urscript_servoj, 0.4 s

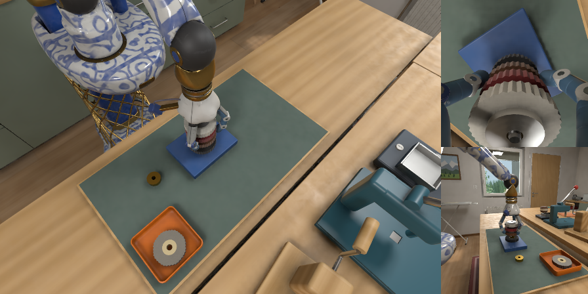R joints -5 29 -5 102 3 49 -121, 523 11 893, 0 0 -100, -49 87 0, 69, tips 0 -42 146, 36 21 146, -36 22 146. Torso joints 490. Base. Camera 786 -190 1411, -33 35 -88, 69 72 2
servoj([-0.0904, 0.5025, -0.0851, 1.7814, 0.0526, 0.8559, -2.1055])
rq_move(132)
set_thumb([0.000, -0.042, 0.146])
set_index([0.036, 0.021, 0.146])
set_middle([-0.036, 0.022, 0.146])
set_torso([0.490])
set_base([0.000, 0.000, 0.0000])

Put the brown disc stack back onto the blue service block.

servoj([-0.0882, 0.5223, -0.0807, 1.7978, 0.0537, 0.8160, -2.1053])
rq_move(158)
set_thumb([0.000, -0.030, 0.144])
set_index([0.020, 0.011, 0.142])
set_middle([-0.019, 0.012, 0.142])
